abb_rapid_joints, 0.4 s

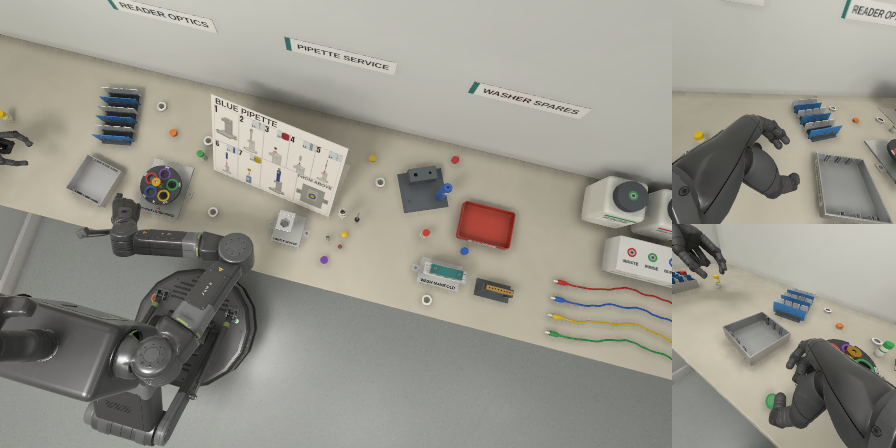R joints 71 16 -89 119 30 -69 100, 355 139 67, -13 46 -88, 96 28 1, 24, tips 16 20 106, 17 74 108, 6 43 74, -10 40 66, -21 39 60. L joints 83 94 -89 97 129 -36 6, 458 441 142, 14 -66 -74, -98 -20 0, 46, tips 15 -16 124, 23 -77 125, 6 -77 125, -10 -40 66, -21 -39 59. Torso joints 254. Base. Camera 274 -586 1357, 18 4 -98, 26 -97 0
T_ROB_R: MoveAbsJ [71.1,16.0,-88.8,119.3,29.9,-69.3,100.4], vmax, fine, tool0;
T_ROB_R: g_MoveTo 24.1;
T_ROB_R: Set_thumb [16.1,19.6,106.4];
T_ROB_R: Set_index [16.6,73.9,107.5];
T_ROB_R: Set_middle [6.1,43.4,74.2];
T_ROB_R: Set_ring [-9.8,40.5,66.1];
T_ROB_R: Set_little [-21.2,39.5,59.5];
T_ROB_L: MoveAbsJ [83.2,94.1,-89.2,96.8,128.7,-35.8,5.7], vmax, fine, tool0;
T_ROB_L: g_MoveTo 45.7;
T_ROB_L: Set_thumb [15.0,-16.3,124.1];
T_ROB_L: Set_index [23.5,-76.8,124.9];
T_ROB_L: Set_middle [6.1,-77.3,125.4];
T_ROB_L: Set_ring [-10.0,-40.3,65.6];
T_ROB_L: Set_little [-21.3,-38.8,59.5];
Set_torso [253.6];
Set_base [0.0,0.0,0.0];

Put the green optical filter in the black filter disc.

T_ROB_R: MoveAbsJ [61.0,12.6,-90.8,120.4,12.9,-78.0,115.4], vmax, fine, tool0;
T_ROB_R: g_MoveTo 24.3;
T_ROB_R: Set_thumb [16.2,19.6,106.4];
T_ROB_R: Set_index [16.6,74.4,107.2];
T_ROB_R: Set_middle [6.1,43.5,73.7];
T_ROB_R: Set_ring [-9.9,40.2,65.3];
T_ROB_R: Set_little [-20.9,39.5,59.5];
T_ROB_L: MoveAbsJ [83.2,94.1,-89.1,96.9,128.5,-35.8,5.9], vmax, fine, tool0;
T_ROB_L: g_MoveTo 45.6;
T_ROB_L: Set_thumb [15.0,-15.8,124.1];
T_ROB_L: Set_index [23.4,-76.7,124.9];
T_ROB_L: Set_middle [6.0,-77.8,124.9];
T_ROB_L: Set_ring [-10.2,-40.5,64.8];
T_ROB_L: Set_little [-21.0,-38.8,59.5];
